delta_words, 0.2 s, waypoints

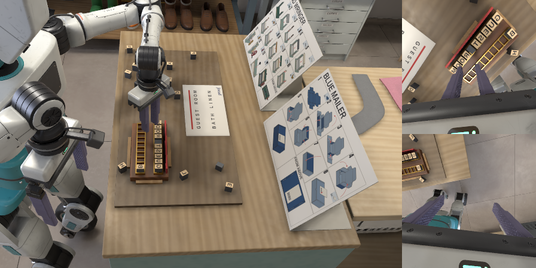R -211 716 420, 0 100 0, -25 0 -97, 128. L -70 914 793, 1 100 -2, -60 -1 -80, 32. Base. Camera 1893, 8 76 64, 100 -10 0

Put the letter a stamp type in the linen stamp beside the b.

R right 0 tipaway 0 L right 8 down 3 away 60 ccw 22 tipleft 1 B500500500
